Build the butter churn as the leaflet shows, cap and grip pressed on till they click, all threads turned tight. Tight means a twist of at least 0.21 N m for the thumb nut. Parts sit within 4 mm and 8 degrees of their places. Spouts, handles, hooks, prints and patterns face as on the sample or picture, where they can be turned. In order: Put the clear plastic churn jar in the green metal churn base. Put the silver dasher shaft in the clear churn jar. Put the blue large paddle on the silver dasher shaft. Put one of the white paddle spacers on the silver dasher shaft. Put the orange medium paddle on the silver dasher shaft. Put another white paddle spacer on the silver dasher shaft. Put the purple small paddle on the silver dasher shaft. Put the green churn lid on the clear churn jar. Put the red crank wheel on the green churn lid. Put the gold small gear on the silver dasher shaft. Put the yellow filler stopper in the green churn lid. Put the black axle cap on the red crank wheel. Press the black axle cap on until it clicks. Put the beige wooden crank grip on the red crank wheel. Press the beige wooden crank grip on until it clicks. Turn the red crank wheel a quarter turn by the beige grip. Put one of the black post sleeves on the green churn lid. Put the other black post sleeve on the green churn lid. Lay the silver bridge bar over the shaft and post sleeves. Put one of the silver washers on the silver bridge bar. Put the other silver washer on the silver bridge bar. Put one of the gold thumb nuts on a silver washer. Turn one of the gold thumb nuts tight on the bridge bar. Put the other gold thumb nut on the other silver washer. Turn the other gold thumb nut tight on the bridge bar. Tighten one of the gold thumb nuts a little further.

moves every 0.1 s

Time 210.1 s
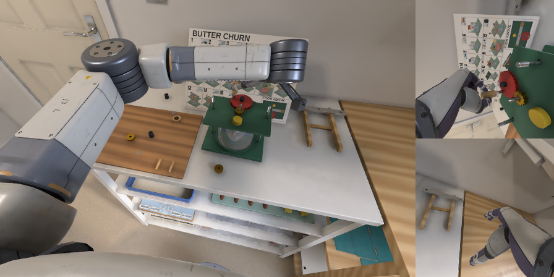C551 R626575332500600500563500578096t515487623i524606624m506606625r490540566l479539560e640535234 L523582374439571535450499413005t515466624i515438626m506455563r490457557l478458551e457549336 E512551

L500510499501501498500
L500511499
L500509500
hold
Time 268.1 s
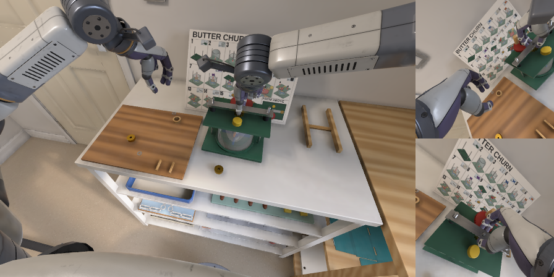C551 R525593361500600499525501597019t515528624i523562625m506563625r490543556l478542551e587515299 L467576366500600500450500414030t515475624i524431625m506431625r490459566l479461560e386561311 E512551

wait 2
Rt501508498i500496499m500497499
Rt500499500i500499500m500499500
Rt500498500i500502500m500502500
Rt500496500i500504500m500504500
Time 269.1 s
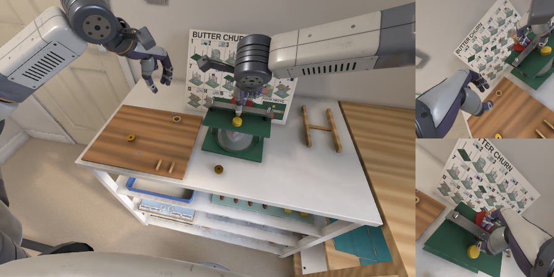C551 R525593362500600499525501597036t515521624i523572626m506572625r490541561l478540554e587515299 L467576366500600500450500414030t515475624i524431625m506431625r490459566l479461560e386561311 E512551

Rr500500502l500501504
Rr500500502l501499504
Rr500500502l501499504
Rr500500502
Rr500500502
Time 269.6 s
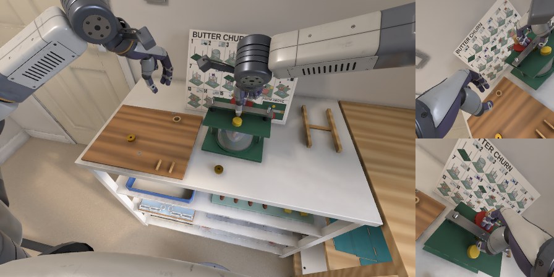C551 R525593362500600499525501597035t515522624i523572626m506572625r490541564l479539559e587515299 L467576366500600500450500414030t515475624i524431625m506431625r490459566l479461560e386561311 E512551

Rr500500502
Rr500500502 Lt500504501i499495502m500504498
Lt500515502i497483503m499516486
Lt500527501i495472501m499524469
Lt500531498i493471497m500521460
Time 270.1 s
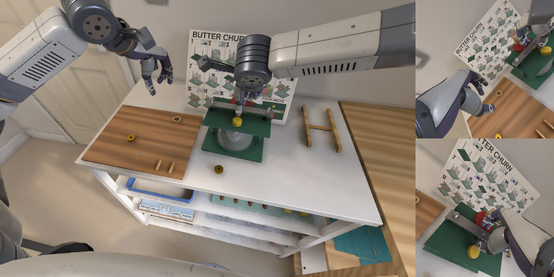C551 R525593362500600499525501597035t515522624i523572626m506572625r490541566l479539559e587515299 L467576366500600500450500414044t515489626i522414628m505448610r490459566l479461560e386561311 E512551

Lt500523497i494481496m501508468
Li496491497m501501480
hold
Lm500500496
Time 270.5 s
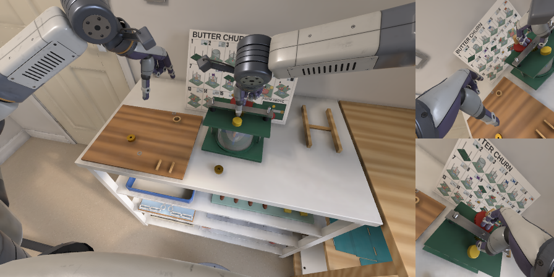C551 R525593362500600499525501597035t515522624i523572626m506572625r490541566l479539559e587515299 L467576366500600500450500414071t515511623i516395624m506456576r490459566l479461560e386561311 E512551

hold
R500499500 L500501500t500490501i500506501
R500492499 L497507498500499500500t500484500i500511501
R503485499 L493515494t500485498i500513501
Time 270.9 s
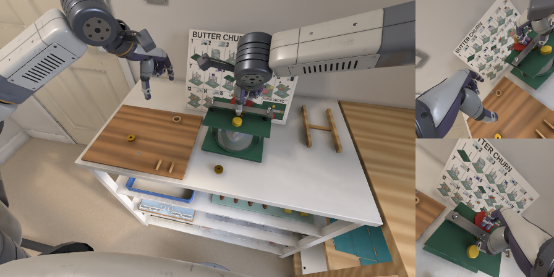C551 R525591361500600499525501597035t515522624i523572626m506572625r490541566l479539559e587515299 L466577365500600500450500413055t515500624i515403625m506456575r490459566l479461560e386562311 E512551

R513480495 L486526489500498500500t500489493i500514493
R525480491500501500500 L481535485500498500500t501488485i500514486
R540481485e535489473 L477544482500497500500t501490485i501512483
R550482482e542491466 L476548481500497500500t501488489i501510489
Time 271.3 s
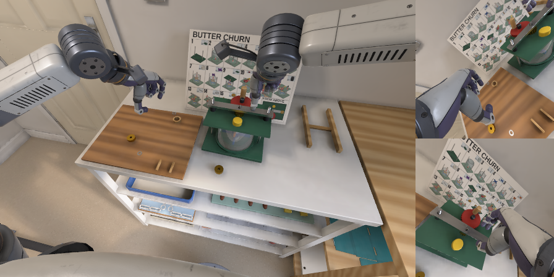C551 R536583357500600499526501596035t515522624i523572626m506572625r490541566l479539559e596511292 L459592359500600500453500412032t517485609i516422610m506456575r490459566l479461560e378564300 E512551

R557483479e547495460 L475550480500497500500t500489495i501510495
R559484479500501500500e547500457 L475550480500497500500t500493498i501510499
R559487479e545504455 L475550480500497500500i500505500
R558489479500501499500e542509455 L475549480500497500500i500503500
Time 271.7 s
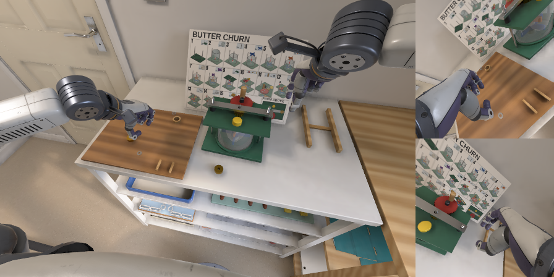C551 R559577349499600500527500596035t515522624i523572626m506572625r490541566l479539559e614511276 L449612351500600500457500410018t517477606i517431608m506456575r490459566l479461560e369561285 E512551

R555491480e538512455 L476546481500497500500
R551494482e532514458 L479540484500497500500t500498500
R539498486500501500500e523513467 L486532490t500500501i500502499
R527501491 L493523496t501498500i501504499m500500498r500500499l500500499
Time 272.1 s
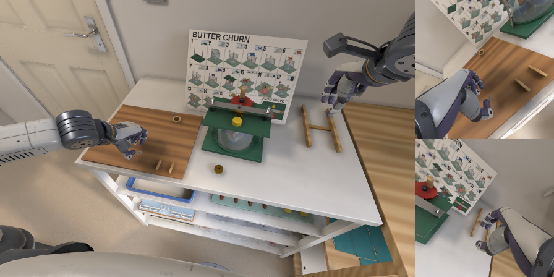C551 R577575343499600500528500596035t515522624i523572626m506572625r490541566l479539559e627516260 L441627346500600500459500409016t517476606i517433607m506456574r490459566l479461560e365557277 E512551

R513502496 L498513499t501500500i500501500m500500499r500501500l500500499
L499505500t500497499i500503500m500500499r500500499
Lt500499500i500498501m500500501r500500501l500500501
hold
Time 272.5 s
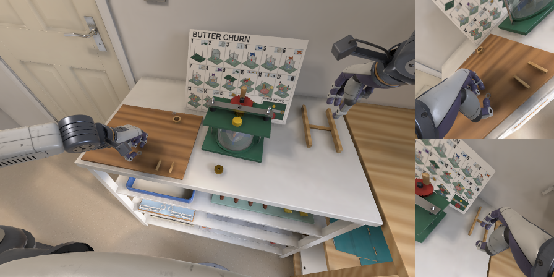C551 R580576342500600500528500596035t515522624i523572626m506572625r490541566l479539559e629518257 L441629345500600500460500409014t517474606i518434608m506457574r490460565l479461559e365558277 E512551

Li500498500
L500502500
L500508501
L500511500
L501510500
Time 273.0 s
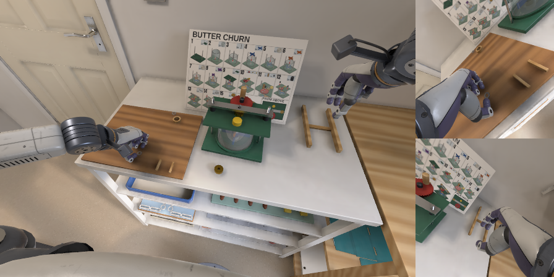C551 R580576342500600500528500596035t515522624i523572626m506572625r490541566l479539559e629517257 L441631346500600500460500409015t517474606i518432607m506456574r490460566l479461560e366559278 E512551

L500506500
hold
hold
Lt500495501i500504501
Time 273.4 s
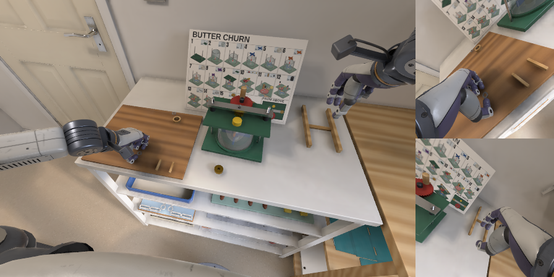C551 R580576342500600500528500596035t515522624i523572626m506572625r490541566l479539559e629517257 L441632346500600500460500409015t517474606i518433607m506457574r490460566l479461560e366559278 E512551

hold
Lt500496500
Lt500498500i500505500
Lt500498500
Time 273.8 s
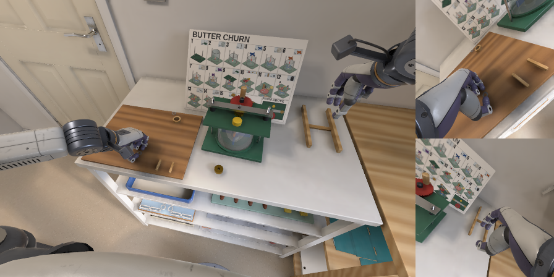C551 R580576342500600500528500596035t515522624i523572626m506572625r490541566l479539559e629517257 L441632346500600500460500409007t517469606i518438607m506457574r490460566l479461560e366559278 E512551

L500502500i500505500
Lt500497500i500504501
Li500504501
Lt501497500i501505500
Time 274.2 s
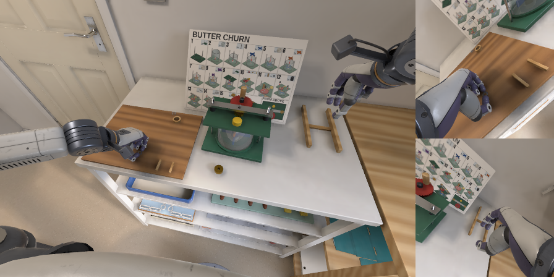C551 R580576342500600500528500596035t515522624i523572626m506572625r490541566l479539559e629517257 L441632346500600501460501409003t517467607i518442608m506457574r490460566l479461560e366559278 E512551

Lt500501500i500501500
Lt501498498i501502498m500500499r500500499l500500499
Lt501496497i501504497m500500497r500500497l501500497
Lt501494497i501505497
Lm500500497r500500497
